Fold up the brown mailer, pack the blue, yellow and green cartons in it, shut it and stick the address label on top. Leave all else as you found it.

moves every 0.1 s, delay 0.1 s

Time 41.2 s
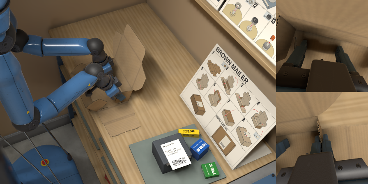C548 R481805509543588521543500410008e403746437 L467813546521597511546500411073e376744537

hold
hold
hold
R502507500498501505500 L494492502500506503460
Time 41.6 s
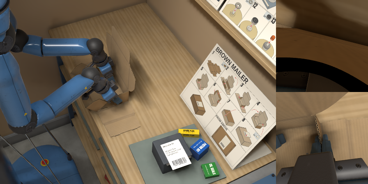C548 R480807508543588520543500410007e403746437 L467813546521597511546500411073e376744537

R501507500496501509500 L489473502501514504460
R499505501496501510500 L486464501502524504460
R497504500496501509500 L480469499503531506500
R496504499496501509500 L476472499504535507500
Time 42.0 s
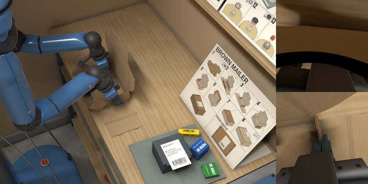C548 R480807509535592517542500409007e405746440 L463803547518598509527503404073e372745537

R497503499496501509500 L476474500503536507460
R497503499495501510500 L480481501502536507472
R497503500496500509500 L483489502501536507500
R498503500497500506500 L484493503501536506500
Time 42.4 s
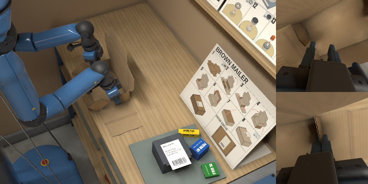C548 R478808508522597510541500409007e411746445 L452792547512599504467508406033e366746537

L484494503500536506500
L484494503500535506500
L484495505501534506500
L479501510501529505500
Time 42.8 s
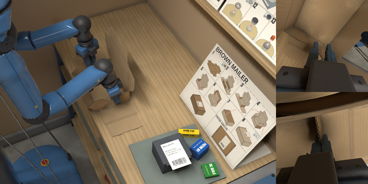C548 R478808508519598509541500409007e411746446 L446790548505600501427504431020e365746537

L476507515500522504500
L486509512500512502500
L499509506
L511508505
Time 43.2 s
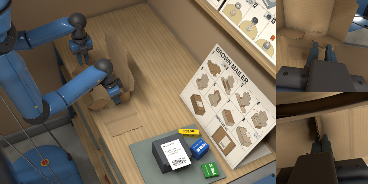C548 R478808508519598509541500409007e411746446 L437792553500600500409500459020e361746537

L518506508500500500500
L520509509
L520511509
L518514508
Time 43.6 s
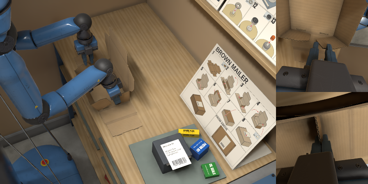C548 R478808508519598509541500409007e411746446 L445795556500600500408500460020e369746539

L516515507
L509514504
L503510501
L501509501
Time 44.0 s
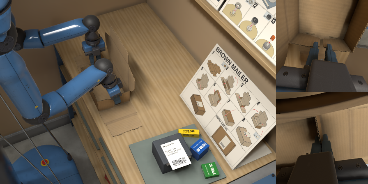C548 R478808508519598509541500409007e411746446 L450799559499600500409499460020e373745540

hold
hold
R500498500500500501510
R500494500
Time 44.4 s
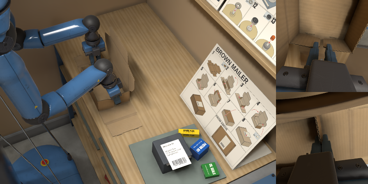C548 R478808508520598509541500409007e412746446 L450799559500600500408500460019e374745540

R500494500 L500508500
R501494500
R504478499505499496500
R508462496510498493484
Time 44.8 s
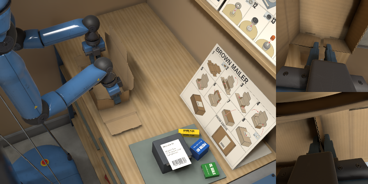C548 R478805508519598509541500409017e411746446 L451799559500600500409500460018e373745540

R511469480512497496500
R513486464512496502500
R513499456511496506500 L498508503498500500500
R513505454510497507500 L497508505497500500500
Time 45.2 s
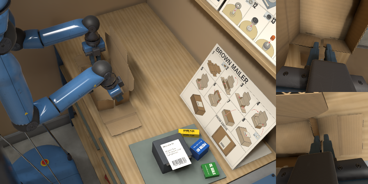C548 R481793499522594526545514412004e404746438 L451799559501600501409501460018e373745540

R512507454510497507500 L497508506497500499500
R512509456510496506500 L496508507497500499500
R516514459510496504500 L496507507496499499500
R519522464510496502500 L497507506497499499500
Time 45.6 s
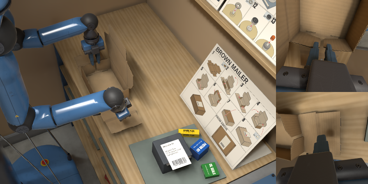C548 R486796479511590542548533418000e402746438 L450799561503600496408501460019e372745540

R517532476509497501500 L498506504498500500500
R511537489506499500500 L499506502
R502528505503499499500
R495513516500500499500
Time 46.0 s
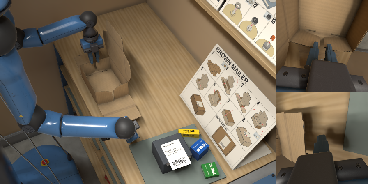C548 R493808468507583555551545426000e410746439 L449799562503600493409500460020e372745541

R494494516 L500506499502500501500
R496479511 L501506496503500501500
R496474511500500499500 L503506494503500502500
R495476512 L503506493503500502500
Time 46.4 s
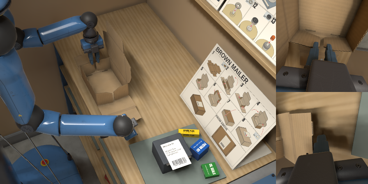C548 R491807473508583555551544426000e407746439 L449799562503600495408500460019e372745541

R494478516501499499500 L503506493503500502500
R494479516 L502507494503500501500
R496487511501500499500 L501507496
hold
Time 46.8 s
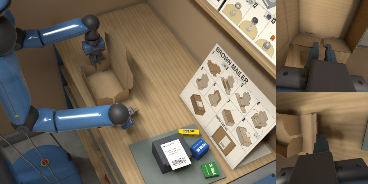C548 R488797479510582556552543427000e403746439 L450799559500600500408500460019e373745540

hold
hold
L500508499500499501512
hold
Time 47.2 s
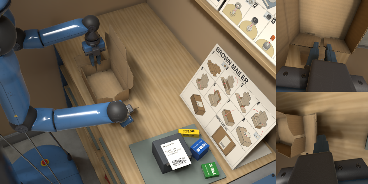C548 R488796479510582556552544427000e403746439 L451799559500600500408501460019e373745540

L500508500500500500500
hold
hold
hold
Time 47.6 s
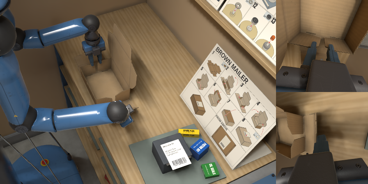C548 R488795479510582556552544427000e403746439 L451798559501600501409501459029e373745540

hold
L499509500
hold
hold
R495497506497500499512
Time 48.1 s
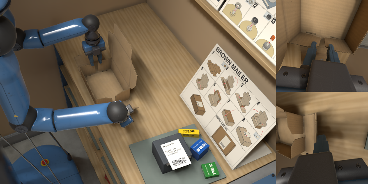C548 R488796479510582556552544427000e403746439 L451798559501600501409501460029e373745540

R490492510495501497533
R490486515494501495500 L499509500
R494480520494502494540
R499479524493504493540
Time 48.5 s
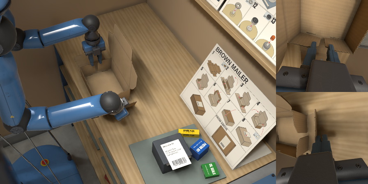C548 R484791484516585550553535423012e398746437 L451798559501600501409501460029e373745540

R502481526491506491540
R501486526489507490540 L499509500
R498491526488508490527 L499509499499500501491
R494497526488509491500 L500509498
